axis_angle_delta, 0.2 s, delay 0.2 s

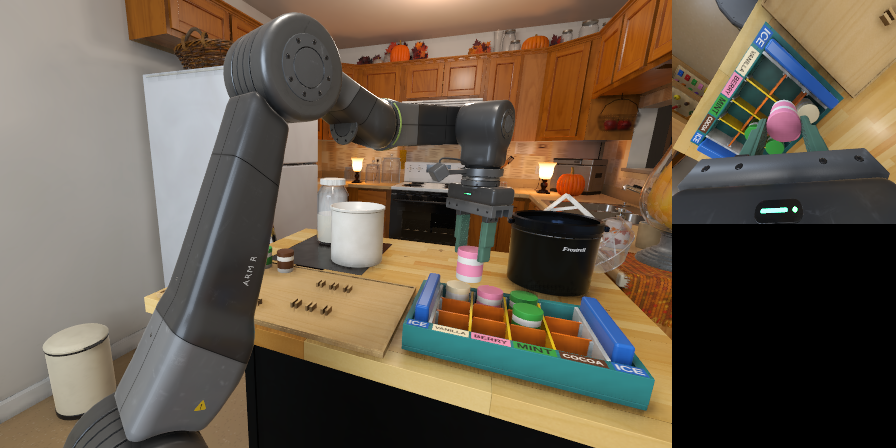R 606 -4 162, 0 1 -100, 24 97 1, 46. Base. Camera 66 -331 337, 56 80 -22, 82 -57 2

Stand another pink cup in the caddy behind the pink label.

position: 1.9 -3.9 -2.0; rotation: -0.84 -0.54 0.00 0.3; gripper: 4.3
base: 0.0 0.0 0.0
